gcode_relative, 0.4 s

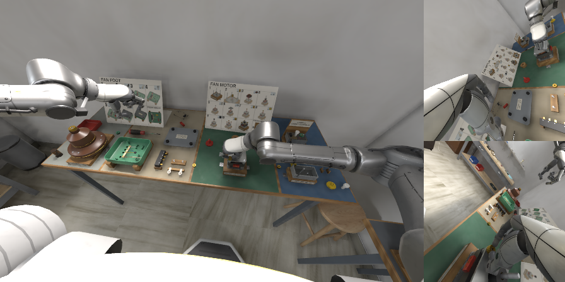R 526 -26 124, 24 1 -97, -4 100 0, 2, tips 18 38 122, 20 65 123, 7 47 71, -11 44 63. L 547 383 329, 26 8 -96, -71 69 -14, 21, tips 16 -25 122, 17 -77 124, 7 -47 80, -11 -44 71. Base. Head 7 49. Camera 133 12 682, 65 8 -75, 13 -99 0

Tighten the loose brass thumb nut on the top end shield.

T1 G91 G1 X-0.3 Y-0.5 Z0.1 A-0.1 B-0.1 C-10.7 S0.0
T1 M100 (thumb) 1.0 1.1 -0.5
T1 M100 (middle) 0.0 1.0 -2.0
T1 M100 (ring) 0.0 0.4 -1.0
